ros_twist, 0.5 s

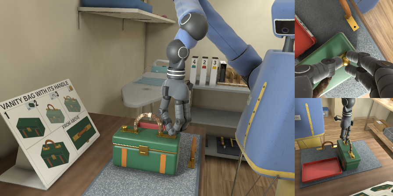R 491 256 170, -1 1 -100, -69 72 1, 5, tips 0 -14 175, 15 14 177, -15 13 177. Camera 497 1051 496, 10 -96 -27, -99 -12 5

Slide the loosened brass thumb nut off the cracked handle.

twist: {linear: {x: -0.003, y: -0.005, z: 0.008}, angular: {x: -0.01, y: -0.01, z: -0.27}}
gripper: {position: 0.000}
thumb: {thumb_x: 0.000, thumb_y: 0.000, thumb_z: 0.000}
index: {index_x: 0.000, index_y: 0.000, index_z: 0.000}
middle: {middle_x: 0.000, middle_y: 0.000, middle_z: 0.000}
